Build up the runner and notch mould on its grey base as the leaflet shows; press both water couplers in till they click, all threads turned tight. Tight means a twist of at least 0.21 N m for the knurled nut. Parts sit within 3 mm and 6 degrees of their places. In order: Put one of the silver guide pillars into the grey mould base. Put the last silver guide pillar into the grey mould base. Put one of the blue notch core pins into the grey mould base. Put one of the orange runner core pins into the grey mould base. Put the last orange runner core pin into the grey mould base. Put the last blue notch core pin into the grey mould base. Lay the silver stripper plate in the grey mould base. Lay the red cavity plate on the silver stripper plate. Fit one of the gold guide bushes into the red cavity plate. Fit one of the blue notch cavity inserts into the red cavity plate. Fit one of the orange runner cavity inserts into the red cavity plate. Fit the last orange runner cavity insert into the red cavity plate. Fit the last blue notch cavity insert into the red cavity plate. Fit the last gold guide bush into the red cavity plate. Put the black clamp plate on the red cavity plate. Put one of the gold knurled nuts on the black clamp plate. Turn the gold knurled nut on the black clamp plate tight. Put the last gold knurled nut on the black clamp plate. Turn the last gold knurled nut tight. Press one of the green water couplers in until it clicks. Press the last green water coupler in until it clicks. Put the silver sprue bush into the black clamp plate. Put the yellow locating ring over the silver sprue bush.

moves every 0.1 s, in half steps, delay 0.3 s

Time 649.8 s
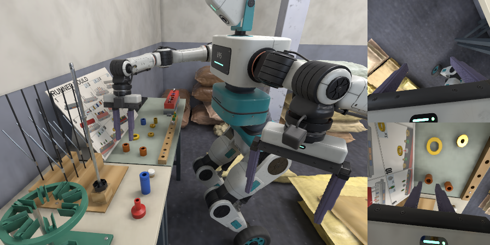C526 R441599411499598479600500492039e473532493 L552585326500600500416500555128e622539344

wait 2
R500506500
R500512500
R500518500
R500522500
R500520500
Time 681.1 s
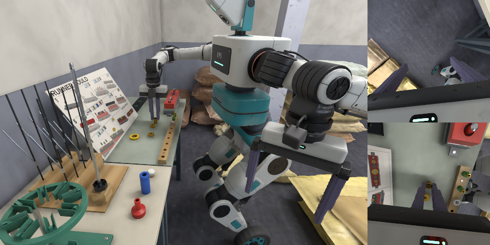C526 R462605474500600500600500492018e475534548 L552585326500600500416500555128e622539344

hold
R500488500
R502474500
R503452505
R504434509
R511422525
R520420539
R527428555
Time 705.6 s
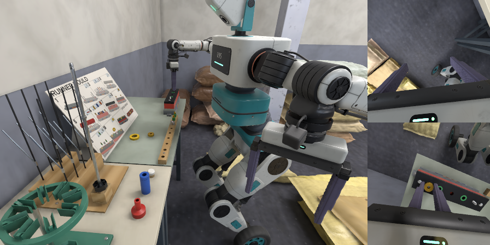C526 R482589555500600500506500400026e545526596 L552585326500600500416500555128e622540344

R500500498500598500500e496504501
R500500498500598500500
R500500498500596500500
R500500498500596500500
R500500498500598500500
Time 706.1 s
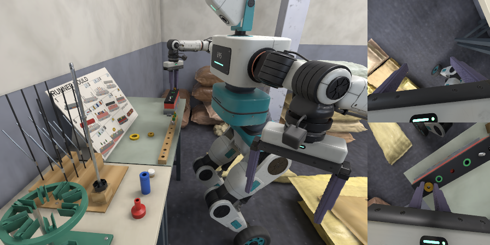C526 R482589555500600500423500436026e544526596 L552585326500600500416500555128e622540344

R500500498500598500500e496504501
R498500498500596500500
R498500498500590500500
R498500498500556500500
hold
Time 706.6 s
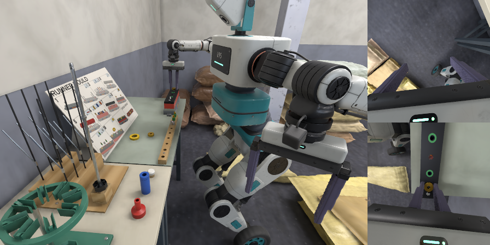C526 R482589555500600500403500525026e545526596 L552585326500600500416500555128e622540344

R498500498500502500500
hold
R498500498500500500512
hold
hold
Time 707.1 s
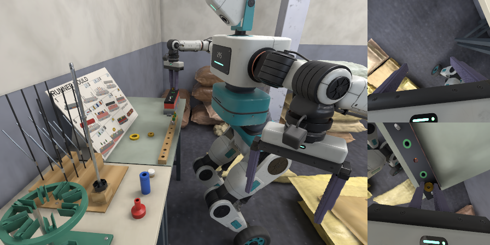C526 R482589555500600500423500563026e545526596 L552585326500600500416500555128e622539344

hold
R500500500500492500500
R500500502500454500500
R500500500500412500500
R500500500500394500500e498506502
R500500500500392500500
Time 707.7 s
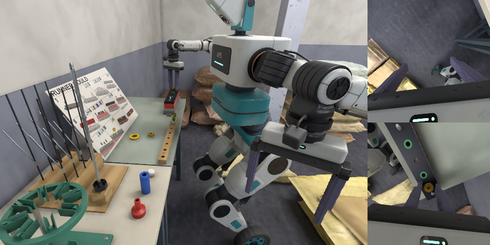C526 R482589555500600500418500558038e544526596 L552585326500600500416500555128e622540344

R500500500500392500500
R500500500500392500500
R500500500500392500500
R500500500500394500500e502504502
R500500500500394500500
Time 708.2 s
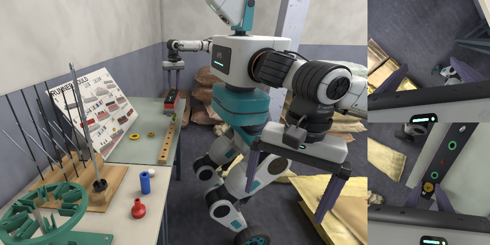C526 R482589555500600500408500462038e544526596 L552585326500600500416500555128e622540344

R500500500500392500500
R500500500500392500500
R500500500500392500500e503502503
R500500500500392500500
R500500500500392500500
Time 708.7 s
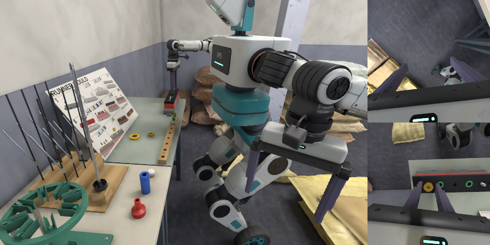C526 R482589555500600500485500401038e544526596 L552585326500600500416500555128e622540344

R500500500500392500500e500504502
R500500500498394500500
R500500500498394500500
R500500500500392500500
R500500500500392500500e498502502
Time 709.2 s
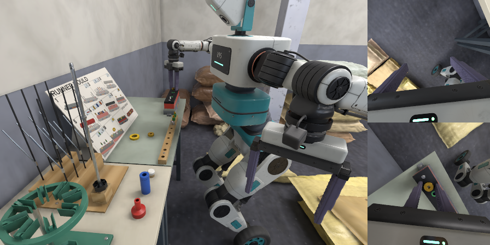C526 R482589555500600500578500437038e544526596 L552585326500600500416500555128e622540344

R500500500500392500500
R500500500500392500500
R500500500500392500500
R500500500500392500500e498504502
R500500500500392500500
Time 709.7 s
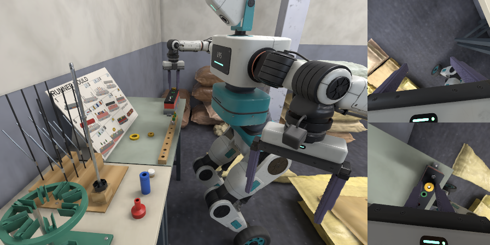C526 R482589555500600500594500534038e545526596 L552585326500600500416500555128e622540344

R500500500500392500500
R500500500500394500500
R500500500500394500500e498504502
R500500500502400500500
R500500500502438500500
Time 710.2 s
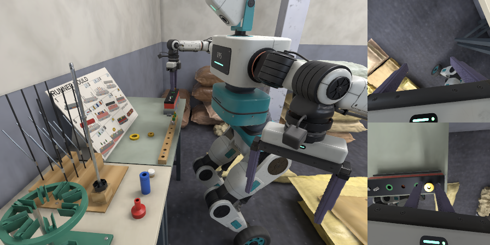C526 R482589555500600500518500598038e544526596 L552585326500600500416500555128e622540344

R500500500500478500500
hold
hold
R502500500500502500462
hold
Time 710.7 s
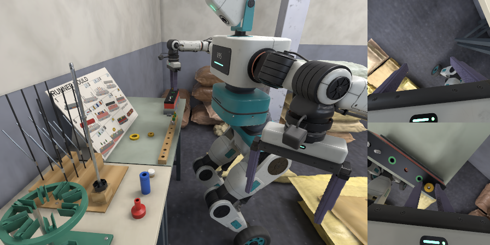C526 R481589555500600500460500592038e544527596 L552585326500600500416500555128e622540344

R500500500
hold
R500500500500508500500
R500500500500546500500
R500500500500586500500
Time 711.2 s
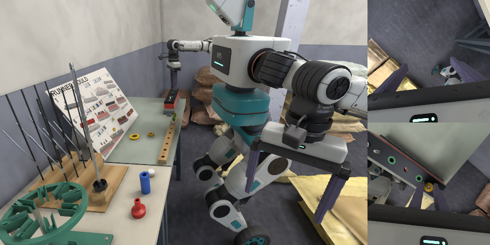C526 R482589555500600500461500592026e545526596 L552585326500600500416500555128e622540344

R500500498500604500500e498504502
R500500498500608500500
R500500498500608500500
R500500498500608500500
R500500498500608500500e498502502
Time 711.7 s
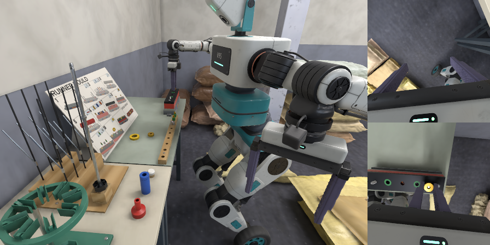C526 R482589555500600500525500597026e544527596 L552585326500600500416500555128e622540344

R500500498500608500500
R500500498500608500500
R500500498500608500500
R500500498500608500500e498504502
R498500498500606500500
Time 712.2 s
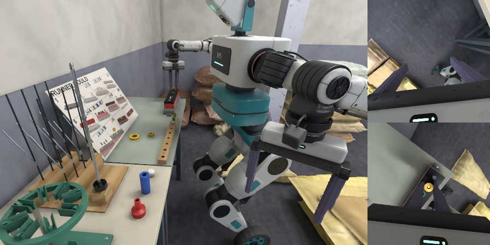C526 R482589555500600500596500527026e544526596 L552585326500600500416500555128e622540344

R498500498500606500500
R498500498500608500500
R498500498500608500500
R498500500500608500500e500504502
R498500500500608500500
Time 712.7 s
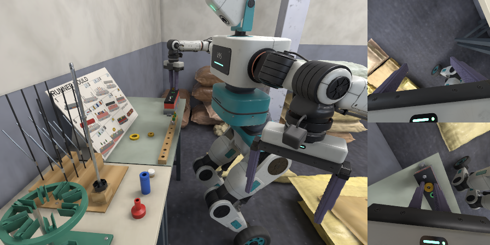C526 R482589555500600500573500432026e544526596 L552585326500600500416500555128e622540344

R498498500500608500500
R498498500500608500500
R498498500502608500500e498502502
R498498500502608500500
R498498500500608500500
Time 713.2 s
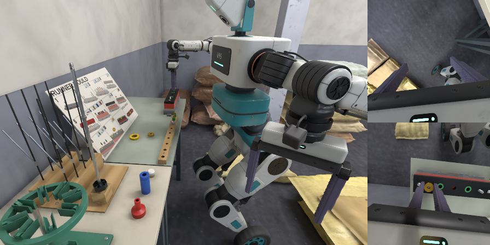C526 R482589555500600500478500402026e545526596 L552585326500600500416500555128e622540344

R500498500502608500500
R500498500502608500500e496502501
R500498500500608500500
R500498500500608500500
R500498500500608500500
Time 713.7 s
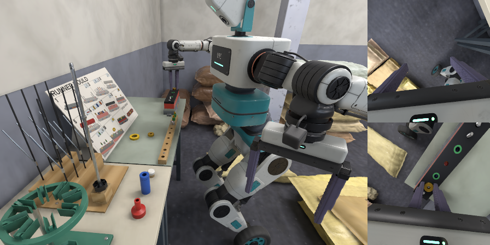C526 R482589555500600500405500469026e545525596 L552585326500600500416500555128e622540344

R500498500500602500500e496504501
R500498500500562500500
R500498500500520500500
hold
hold
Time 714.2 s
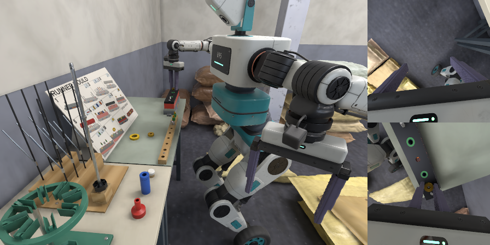C526 R482589555500600500421500561026e545526596 L552585326500600500416500555128e622540344

hold
hold
hold
R500496500
hold
hold
R500496500500500500512
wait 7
R500502500500476500500
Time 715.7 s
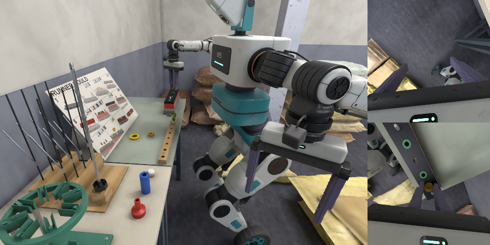C526 R482589555500600500423500563038e545526596 L552585326500600500416500555128e622540344

R500500498500432500500
R502500498500402500500
R502500500500394500500
R500500500500392500500e496506501
R500500500500392500500
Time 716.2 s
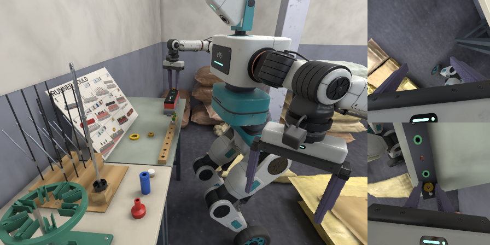C526 R482589555500600500406500534038e545526596 L552585326500600500416500555128e622540344

R500500500500392500500
R500500500500392500500
R500500500500392500500
R500500500500392500500e500504502
R500500500500392500500
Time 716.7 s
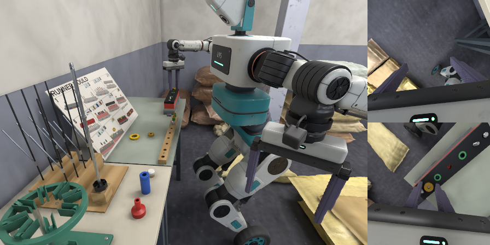C526 R482589555500600500423500436038e545526596 L552585326500600500416500555128e622540344

R500500500500392500500
R500500500500392500500
R500500500500394500500e502504502
R500500500500394500500
R500500500500392500500
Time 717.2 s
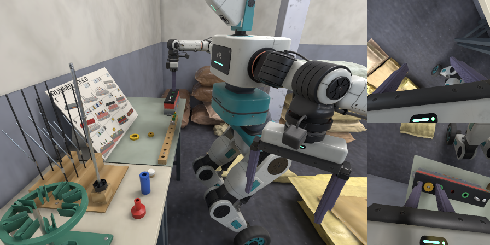C526 R482589555500600500516500401038e544526596 L552585326500600500416500555128e622540344

R500500500500392500500
R500500500500392500500e500504502
R500500500500392500500
R500500500500392500500
R500500500500392498500
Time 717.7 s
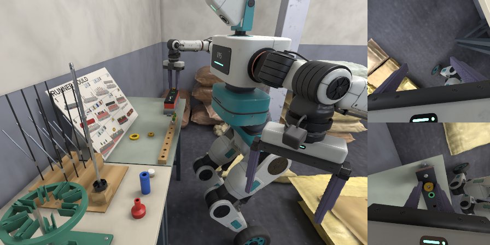C526 R482589555500600500593500463038e545526596 L552585326500600500416500555128e622540344

R500500500500392498500e496502501
R500500500500392500500
R500500500500392500500
R500500500500394500500e498502502
R500500500500394500500
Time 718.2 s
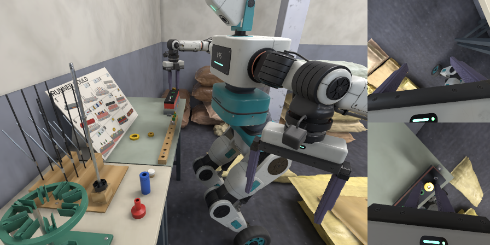C526 R482589555500600500579500561038e544526596 L552585326500600500416500555128e622540344

R500500500500392500500
R500500500500392500500
R500500500500416500500e498504502
R500500500500460500500
hold
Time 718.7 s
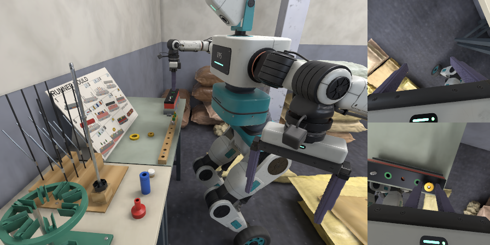C526 R482589555500600500488500599038e545526596 L552585326500600500416500555128e622540344

hold
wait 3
R500502500
hold
hold
hold
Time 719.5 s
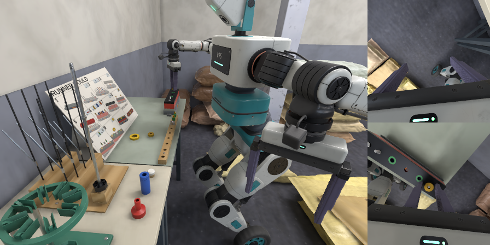C526 R482589555500600500461500592038e545527596 L552585326500600500416500555128e622540344

R500500500500500500462
hold
hold
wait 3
R500500500500524500500
R500500500500568500500
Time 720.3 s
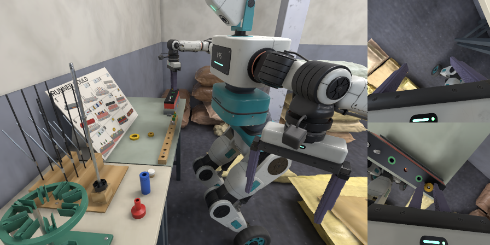C526 R482589555500600500461500592026e545527596 L552585326500600500416500555128e622540344

R500500500500598500500
R500500498500608500500e498502502
R500500498500608500500
R500500498500608500500
R500500498500608500500
